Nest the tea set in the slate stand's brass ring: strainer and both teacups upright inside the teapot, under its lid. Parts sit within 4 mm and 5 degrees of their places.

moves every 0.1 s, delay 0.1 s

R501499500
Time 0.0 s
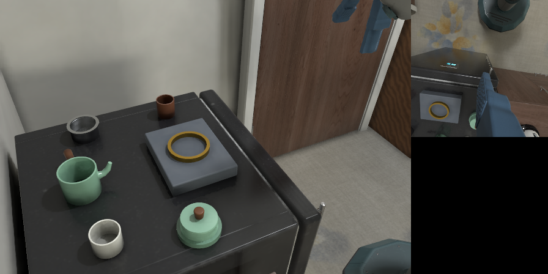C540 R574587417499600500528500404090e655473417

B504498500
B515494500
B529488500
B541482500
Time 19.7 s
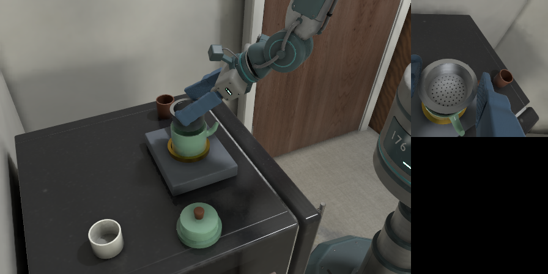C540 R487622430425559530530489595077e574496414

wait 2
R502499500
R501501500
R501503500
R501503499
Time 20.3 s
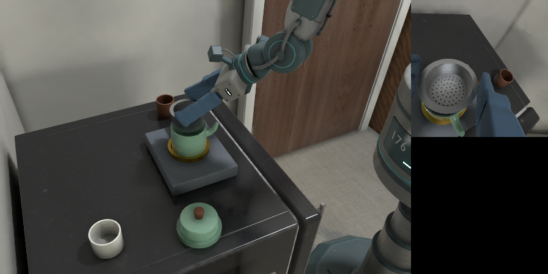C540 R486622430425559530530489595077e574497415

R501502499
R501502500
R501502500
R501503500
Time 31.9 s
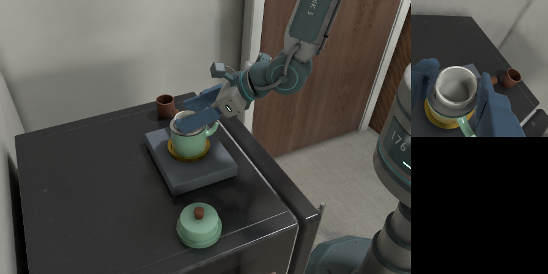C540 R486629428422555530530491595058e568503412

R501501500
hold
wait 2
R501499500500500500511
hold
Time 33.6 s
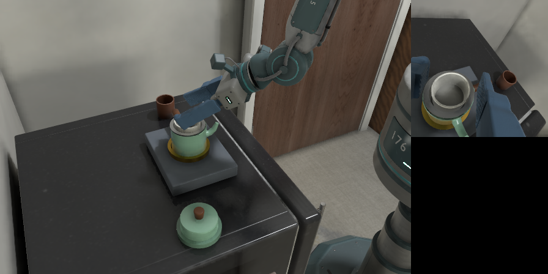C540 R485623432422555530531491595069e572499417

R483506547500503499500
R482513552500504499500
R482515551500504499500
R483515549500504500500
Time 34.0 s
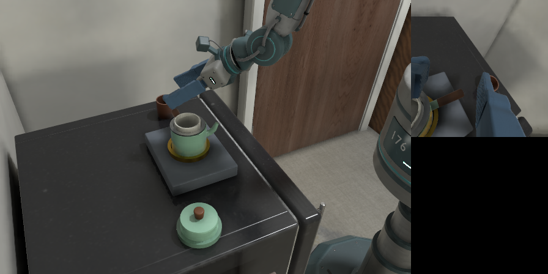C540 R478625450424556534535491593069e568502426

R485516545500504500500
R488517537500503499500
R491517527500503500500
R496516515500502500500
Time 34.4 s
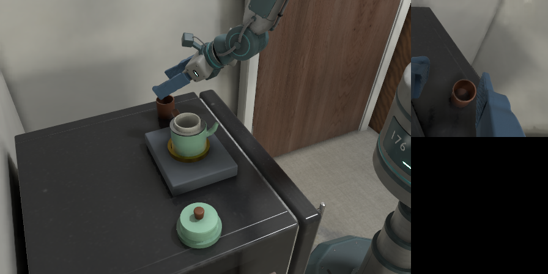C540 R471633469427557537539491592069e563511437

R499514506
R501508501
hold
hold
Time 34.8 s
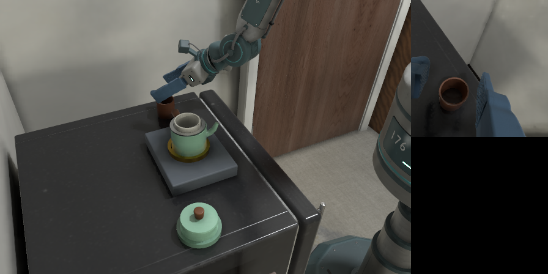C540 R470639474428557538541491591069e559517440

hold
hold
hold
R501498498
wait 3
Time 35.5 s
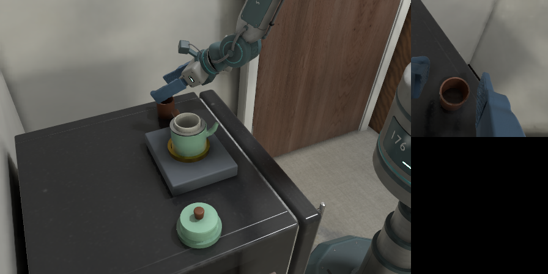C540 R470639473428557538541491591069e559517439

R501508499
R500516499
R499518498
R499513497
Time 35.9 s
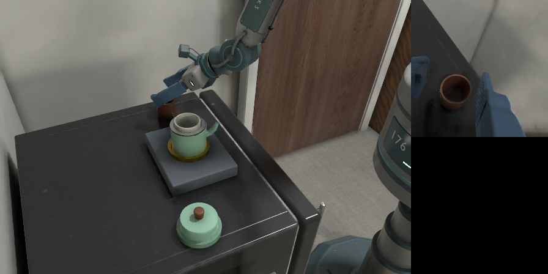C540 R469644473428557538541491591069e557521440

R501506497
hold
hold
hold
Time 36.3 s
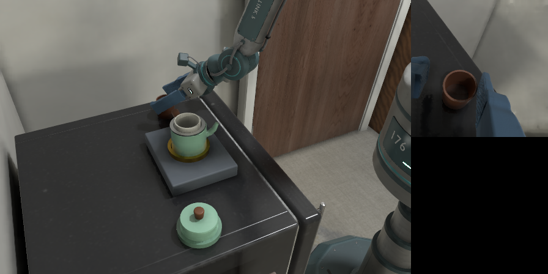C540 R469646472428557538541491591069e556523439

R501499500500500500460
R501499499500500500460
R501499499500500500460
R501498499500500500460
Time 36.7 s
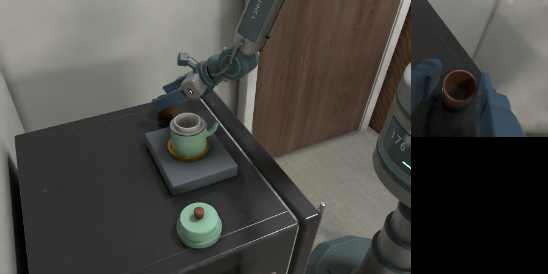C540 R469647472428557538541491591049e556523440

R501498500500500501490
R501498500500500501490
R502497500500500500490
R502489499
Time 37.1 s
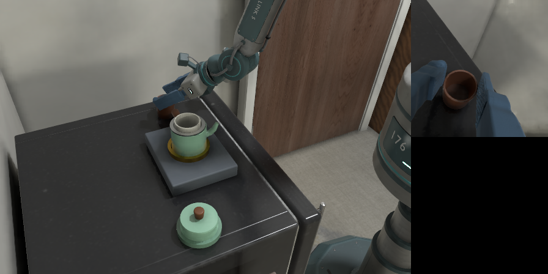C540 R469647472427557538541491591048e556523440

R502478498
R503465495
R505455489500499500500
R509453478500498500500
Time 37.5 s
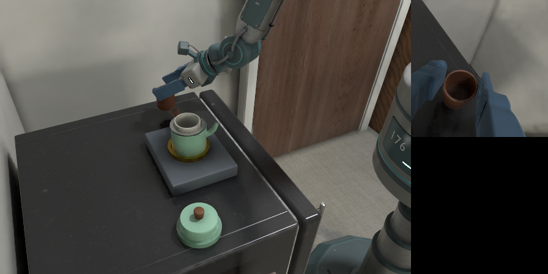C540 R470636471427557538540491591048e559517438

R512457468500497500500
R515464459500496500500
R517470454500496500500
R518474451500497500500
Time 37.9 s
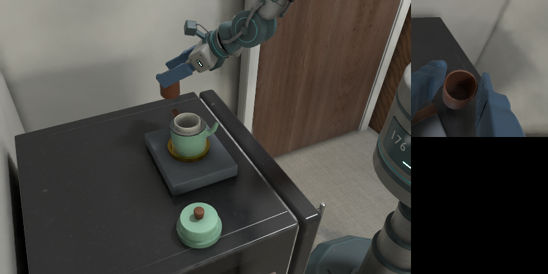C540 R475620457426557535536491593048e569501431

R518475451500497500500
R518478452500497500500
R518483454500497500500
R515495462500497500500
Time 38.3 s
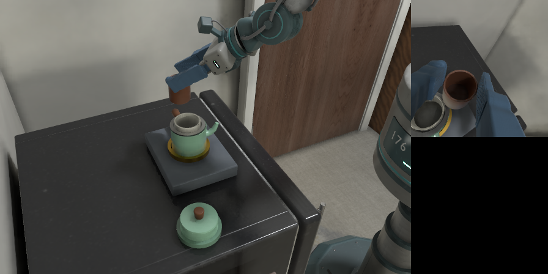C540 R483609434424557531532491594048e581491417

R511507472
R505514485
R502514494500499500500
R501509499
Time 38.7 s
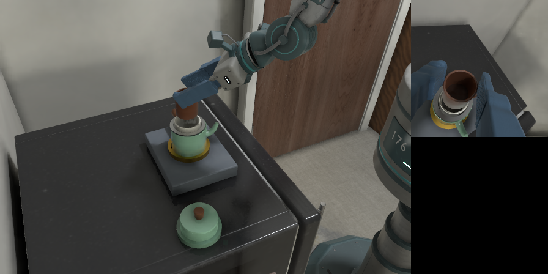C540 R485614426424557530530490595048e580492413

hold
hold
R502498500
hold
hold
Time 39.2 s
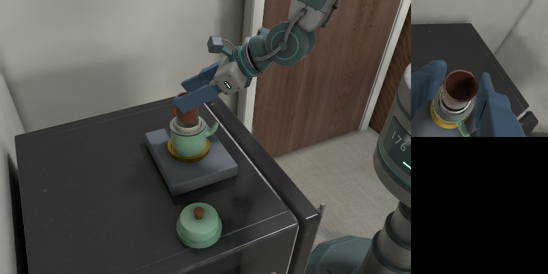C540 R485615426424557529530491595048e578493413

hold
hold
R501499501
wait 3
R501499499
R501502499
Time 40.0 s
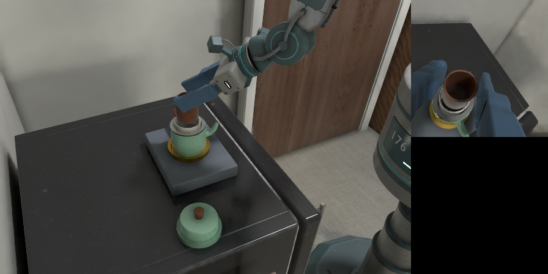C540 R485615427424557530530491595048e578493413

R501503500
R501503500
R501502500
R501502500
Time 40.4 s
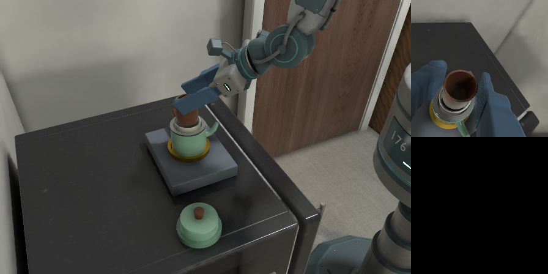C540 R485617427424557530530491595048e577494413

R501502500
R502503500
R502504500
R502504499
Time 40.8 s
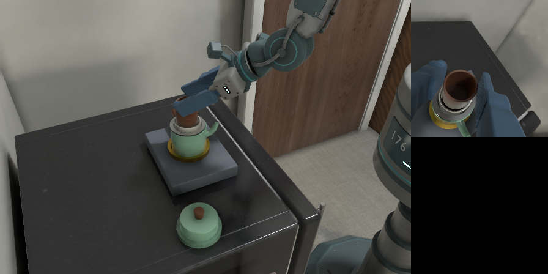C540 R485618427424557529530491595048e575495413

R501504499
R501504500
R501504500
R502504500
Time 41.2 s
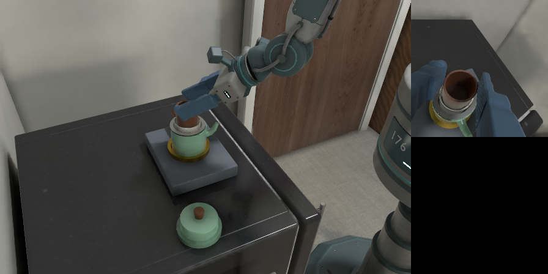C540 R485621427424557530530491595048e574497412

R502505500
R502505500
R501504500
R501504500
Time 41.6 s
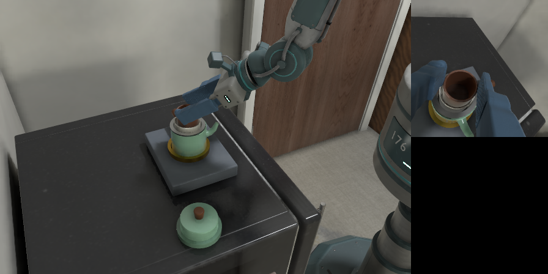C540 R485624427424557529530490595048e572499412

R501504500
R501504500
R501503499
R501503499
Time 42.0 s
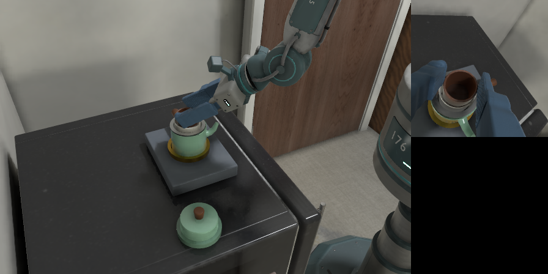C540 R485626427424557530530491595048e570501412

hold
hold
R502499500
hold
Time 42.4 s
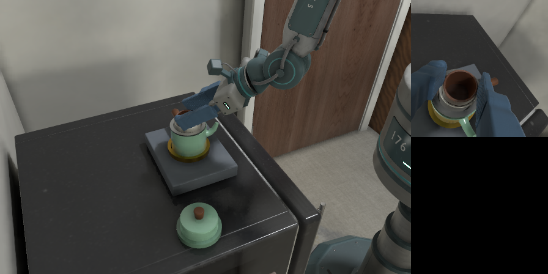C540 R485627427424557530530491595048e569501412

hold
R501499500500500501540
R501499500500500501540
R501498500500500500540
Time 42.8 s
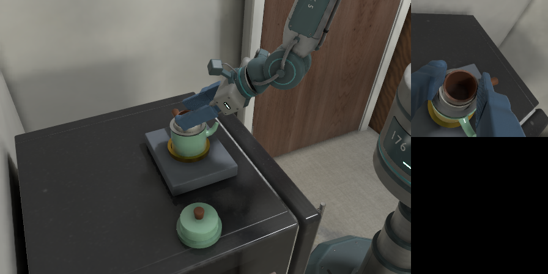C540 R485627427423557530530491595048e569502412

R501498500500500500534
hold
hold
hold
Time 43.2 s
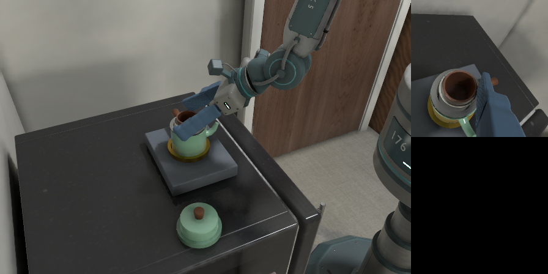C540 R485627427423557529530491595090e569502412

hold
R502491501
R502483501
R503477493500498500500
R504479480500496499500
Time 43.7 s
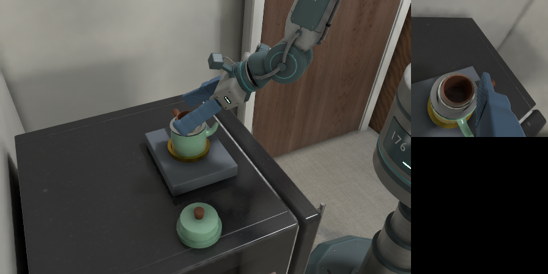C540 R485623427423557529529491595090e571499412

R505490465500493499500
R506503454500490500500
R506512449500488500500
R506514448499488499500
